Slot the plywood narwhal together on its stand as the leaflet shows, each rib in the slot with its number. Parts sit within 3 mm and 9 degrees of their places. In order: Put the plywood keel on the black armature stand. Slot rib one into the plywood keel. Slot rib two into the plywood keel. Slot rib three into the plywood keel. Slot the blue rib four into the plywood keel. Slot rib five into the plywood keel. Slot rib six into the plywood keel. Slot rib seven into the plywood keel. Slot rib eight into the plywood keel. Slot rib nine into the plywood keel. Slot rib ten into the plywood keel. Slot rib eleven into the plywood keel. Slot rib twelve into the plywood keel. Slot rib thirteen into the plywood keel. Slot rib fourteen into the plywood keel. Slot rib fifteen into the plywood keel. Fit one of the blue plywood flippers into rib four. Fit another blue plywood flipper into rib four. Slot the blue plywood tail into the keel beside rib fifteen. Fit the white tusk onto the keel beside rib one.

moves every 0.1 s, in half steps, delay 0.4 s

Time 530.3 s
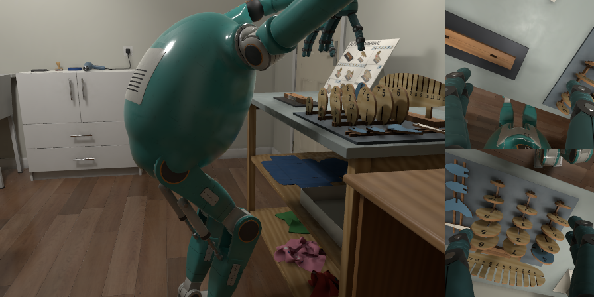C514 R586498545499600499453500588126t500425646i512574647m488574647e570460475 L593503642500600500548500412126t500575645i512426647m488426647e533458682

hold
B500501500
B501505499
B502509497
B503514496
B503519495
B504523494
B505526493
B506529492
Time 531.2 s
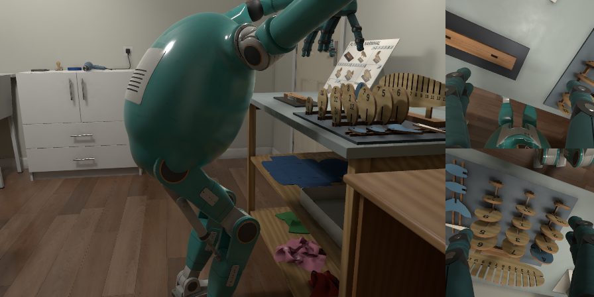C514 R585498547499600500453500588126t500425646i512574647m488574647e569460478 L593502643500600500547500412126t500575645i512426647m488426647e532458685

B507532491
B507534490
B507536490
B507537490
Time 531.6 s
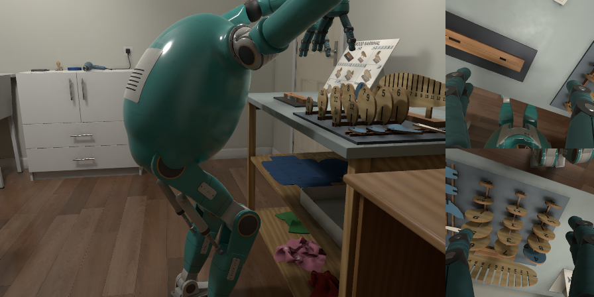C514 R582498555499600500455500589126t500425646i512574647m488574647e563460487 L591502651500600500545500411126t500575645i512426647m488426647e531458695

B507537490
B507537490
B507537490
B507536490
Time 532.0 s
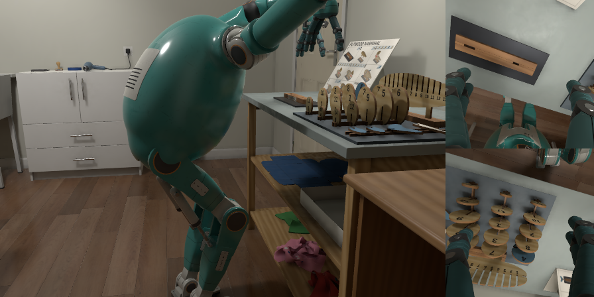C514 R577498567499600500457500590126t500425646i512574647m488574647e556460500 L589502663500600500543500410126t500575645i512426647m488426647e530458708

B507534491
B507531491
B506528492
B505525493
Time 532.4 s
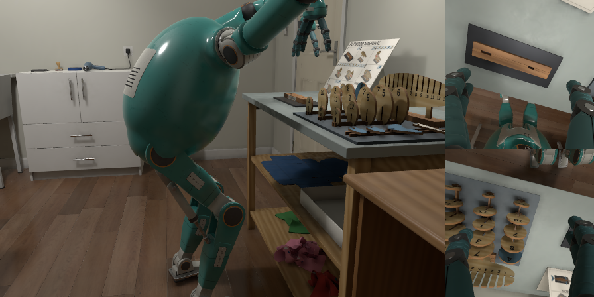C514 R571498580499600500460500592126t500425646i512574647m488574647e549460513 L587502675500600500540500408126t500575645i512426647m488426647e530458722

B504521494
B503517495
B502513497
B501509498
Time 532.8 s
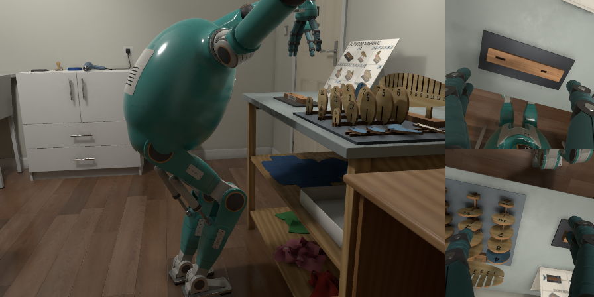C514 R568498591499600500463500593126t500425646i512574647m488574647e544460524 L585503686500600500538500407126t500575645i512426647m488426647e530458733

hold
hold
hold
hold
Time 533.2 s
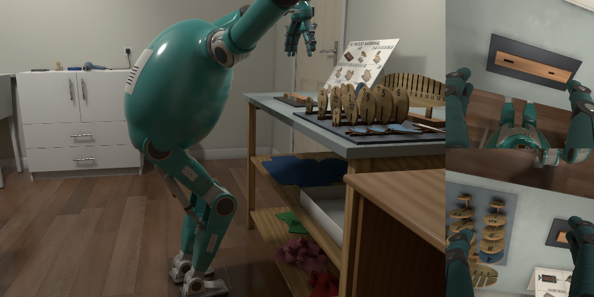C514 R566498596499600499464500593126t500425646i512574647m488574647e541460529 L585503691500600500536500407126t500575645i512426647m488426647e529458739

hold
hold
R502500499
R506498498502504499500
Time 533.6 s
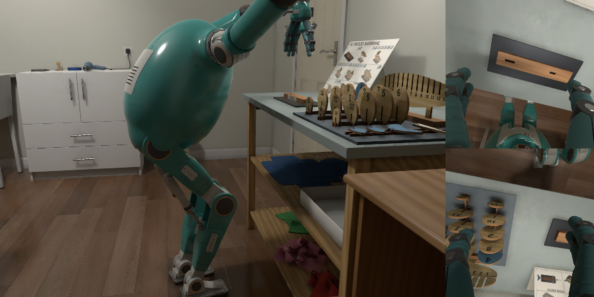C514 R566498596499600500464500593126t500425646i512574647m488574647e541460529 L585502691500600500536500407126t500575645i512426647m488426647e529458739

R512496496502510499500
R517494493502516499500e498502497
R523492491503520498500e496504495
R529490489505526496500e501508494
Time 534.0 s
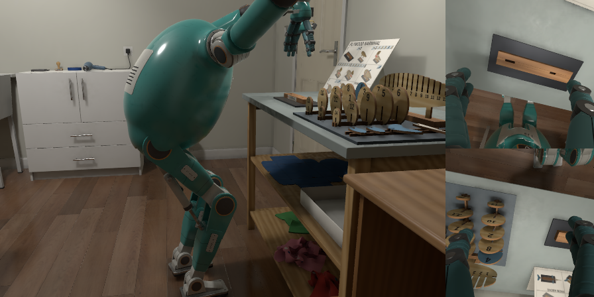C514 R566498596500600500464500593126t500425646i512574647m488574647e541461529 L585502691500600500536500407126t500575645i512426647m488426647e529458739

R535488484506530498500e502512493
R540488481508534497500e502514493
R543490478508538497500e504514495
R545488477506542498500e505512496
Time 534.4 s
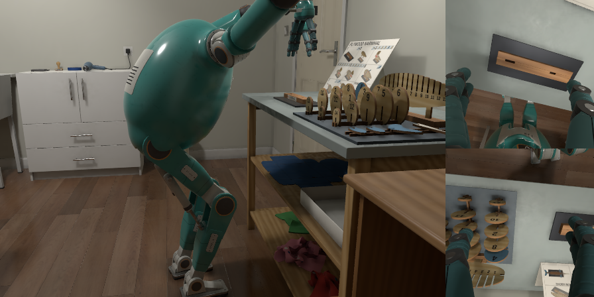C514 R569497595501600501474499597126t500425646i512574647m488574647e541461529 L585503691500600500536500407126t500575645i512426647m488426647e529458739

R548490475507546500500e508514497
R552492472507548500500e510516497
R552492469506548501500e512514499
R551494468506550501500e513512501
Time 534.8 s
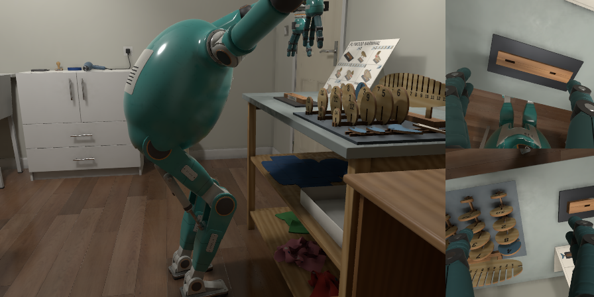C514 R578494591504600506499494600126t500425646i512574647m488574647e542464527 L585503691500600500536500407126t500575645i512426647m488426647e529458739

R551496468506550501500e513512501
R548496467504550502500
R545500467502550503500
R545500470501548504500
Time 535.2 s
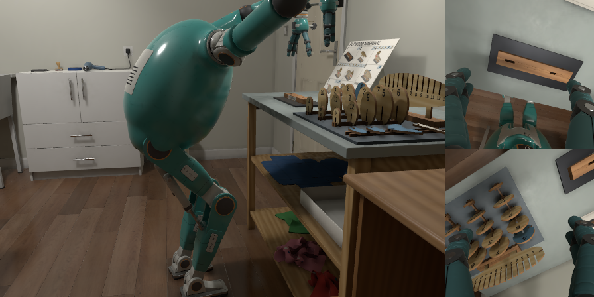C514 R589492585506599510534489593126t500425646i512574647m488574647e544467527 L585502691500600500536500407126t500575645i512426647m488426647e529458739

R542500469501546504500e516506508
R538500470500544503500e510498507
R532498472498542501500e509496509
R528498474497540502500e510498510
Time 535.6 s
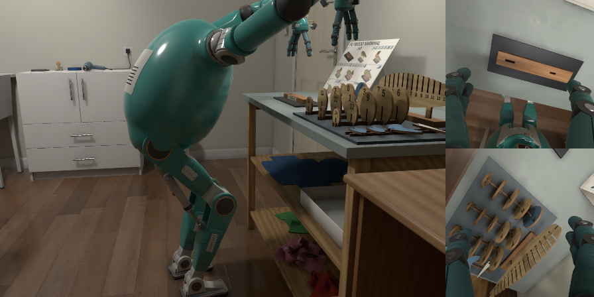C514 R601492577508599510570487570126t500425646i512574647m488574647e548470528 L585502691500600500536500407126t500575645i512426647m488426647e529458739

R525498477497536502500e510496510
R522498479497532502500e509494509
R517498480498528501500e508494507
R514498482497524500500e504496505
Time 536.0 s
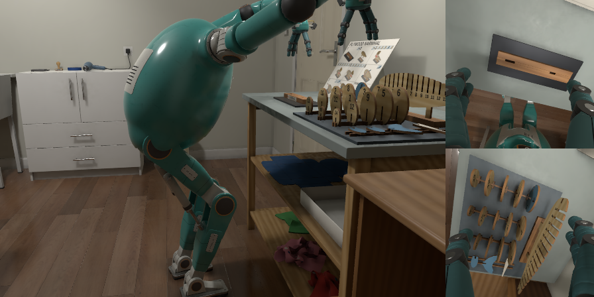C514 R608492572508599507588489547126t500425646i512574647m488574647e550470529 L585503691500600500536500407126t500575645i512426647m488426647e529458739

R511498487497518500500e504496505
R507498492498512501500
R505498494498508501500
hold
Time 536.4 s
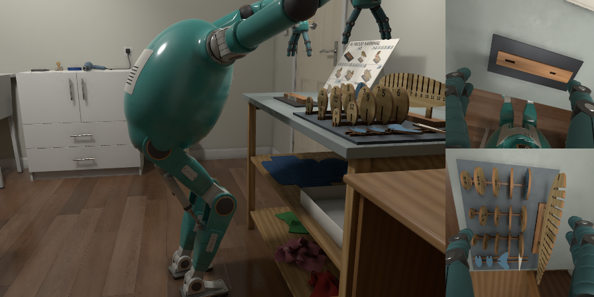C514 R613491567507600504597492524126t500425646i512574647m488574647e552469531 L585502691500600500536500407126t500575645i512426647m488426647e529458739

hold
R514508495t500501500i500499500m500499500 L497502512495492504500t500498500i500502500m500502500
R529520486t500510500i500490500m500490500 L494504526488484507500t500490500i500510500m500510500
R552534477t500512500i500488500m500488500 L495508538481480511500t500488500i500512500m500512500
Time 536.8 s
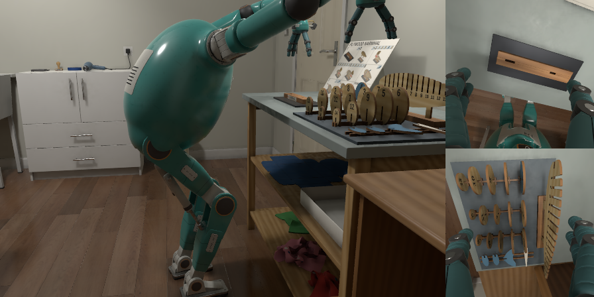C514 R615491564507600501599493513126t500425646i512574647m488574647e553469532 L585502691500600500536500407126t500575645i512426647m488426647e529458739

R572544467500500497500t500511500i500489500m500489500 L495510544478476514500t500489500i500511500m500511500
R582550463t500508499i500490499m500490499 L491510546478474514500t500492500i500511500m500511500
R581550461t500507500i500489500m500489500 L491510546478472514500t500493500i500511500m500511500
R576544465t500506500i500489500m500489500 L491510546478472514500t500494500i500511500m500511500
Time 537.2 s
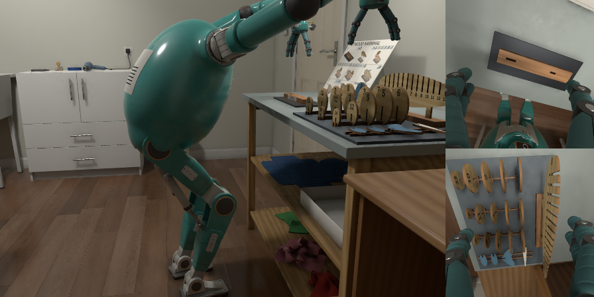C514 R619493562507600501599493514121t500430646i512568647m488568647e555469533 L584503695497600494543496410121t500569646i512432647m488432647e528460744

R568538468t500506500i500488500m500488500 L491510546478474514500t500494500i500511500m500511500
R550528476t500507500i500489500m500489500 L489508545478474514500t500494500i500511500m500511500
R529516486t500507500i500489500m500489500 L489508545478474514500t500493500i500511500m500511500
R514506495t500508500i500488500m500488500 L490510547478472514500t500492500i500511500m500511500
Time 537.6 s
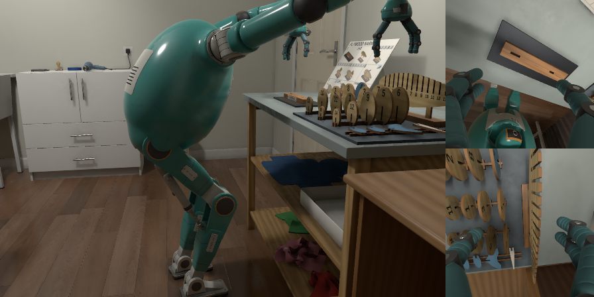C514 R634503555508600502599492513099t500441646i512556647m488556647e561470538 L582505703490597478559488420099t500559646i512444647m488444647e524464751

Rt500509500i500488500m500488500 L490512547478472514500t500491500i500512500m500512500e468516534
Rt500509500i500488500m500488500 L490510544479474513500t500491500i500512500m500512500
Rt500509500i500488500m500488500 L490510544479474513500t500491500i500512500m500512500
Rt500509500i500488500m500488500 L489510545478474514500t500491500i500512500m500512500
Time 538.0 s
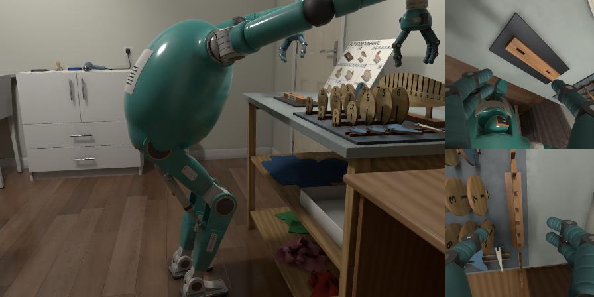C514 R645509550508600502599492514076t500449646i512542647m488542647e569472545 L580507713487589457577482439076t500551646i512458647m488458647e517471761

R500500500t500512500i500487500m500487500 L489510545478474514500t500489500i500506500m500506500
Rt500512500i500494500m500494500 L490510544477474512500t500488500i500505500m500505500
Rt500512500i500494500m500494500 L490510544477472512500t500487500
Rt500513500i500496500m500496500 L489512545478472514500t500497499i500504499m500504499
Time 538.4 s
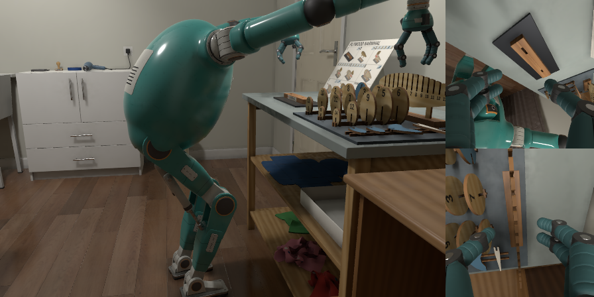C514 R645509550508600501599491514052t500459646i512528647m488528647e569472545 L578509723489580441589482459053t500541646i512471647m488471647e511475768

Rt500504499i500498499m500498499 L487512544478474514500t500492497i500508498m500508498
Rt500506498i500493498m500493498 L489512540478474514500t500497500i500500499m500500499
Rt500504500i500499500m500499500 L490512534478474514500t500496500i500498500m500498500
Rt500505499i500497499m500497499 L491516529478474514500t500499501i500496501m500496501
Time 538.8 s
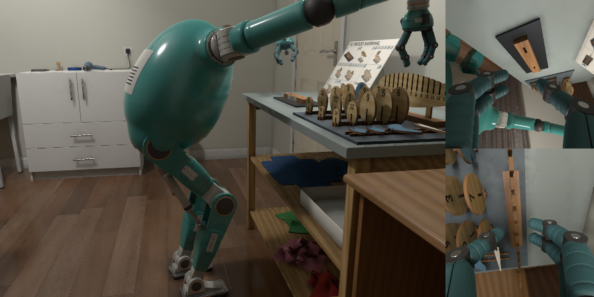C514 R645509550509600501599491514029t500473646i512519647m488519647e569472545 L576510732496567426597485481033t500527646i512478647m488478647e503480773

Rt500510497i500494498m500494498 L493520518479474513500
Rt500502500i500501500m500501500 L498536497486484508500
Rt500502500i500499500m500499500 L499550478494494502500
Rt500497502i500504502m500504502 L502546472
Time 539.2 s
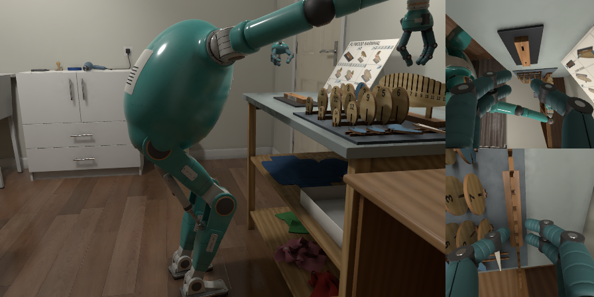C514 R645509550509600501599491514017t500480645i512515646m488515646e569472545 L574513740505554416600494503027t500523645i512479646m488479646e496485777

Ri500503501m500503501 L503528478e500504500
L503514488500500500500e499496498
hold
L500500500
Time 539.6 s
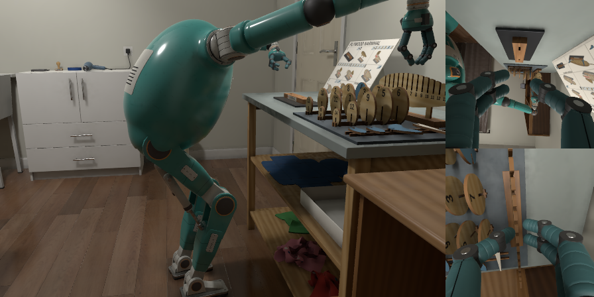C514 R645509550509600501599491514012t500484644i512513646m488513646e569472545 L573521739512547412599500513028t500523645i512478647m488478647e493489779

hold
R500504500
R497518500500500503500
R494532499499498506500
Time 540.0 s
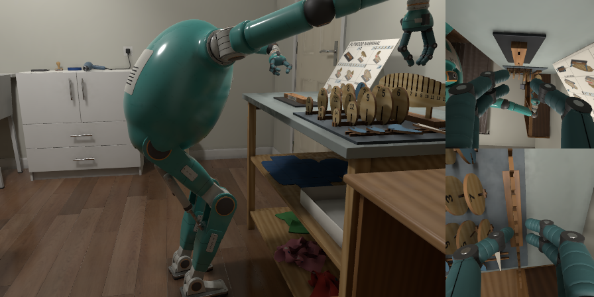C514 R645509550509600501599491514016t500483645i512516646m488516646e569472545 L574524736512547412599500513028t500523645i512478647m488478647e494488779

R494538499
R497540500t500502500i500498500m500498500
R499534498t500503499i500498499m500498499
R500524500t500503500i500497500m500497500
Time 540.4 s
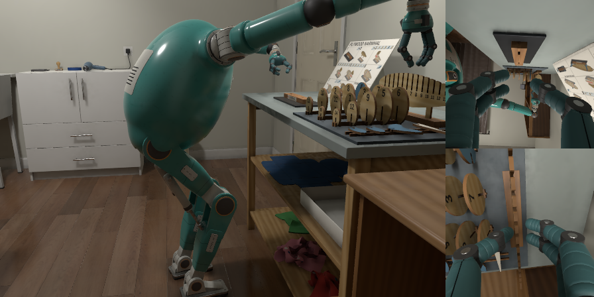C514 R645512550507600501599493514016t500483645i512516646m488516646e569473545 L574524737512547412599500513028t500523645i512478647m488478647e494488779

R500514500t500504500i500496500m500496500
R500508500
Rt500504500i500496500m500496500
Rt500504500i500495500m500495500
